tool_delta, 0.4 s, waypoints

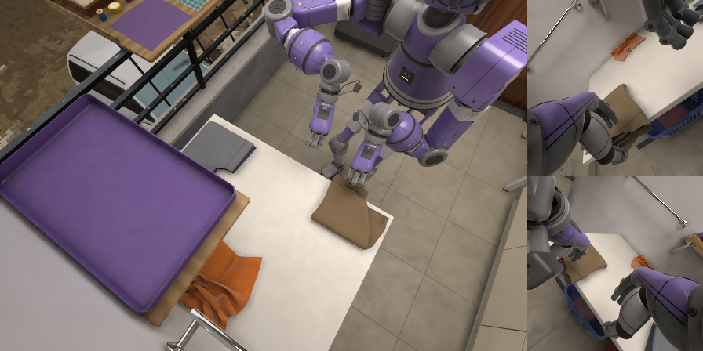R 175 797 494, -8 100 3, -25 1 -97, 40, tips 15 19 124, 21 74 125, 4 75 126, -13 75 121. L 309 864 387, 11 99 -11, 50 4 86, 45, tips 15 -17 124, 21 -77 125, 4 -76 125, -13 -77 122. Base. Camera 1739, -1 92 40, 100 1 0

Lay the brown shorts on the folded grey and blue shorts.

R500500500t500500500i500500500m500501499 L486466480487504509501t500500500i500500500m500500500
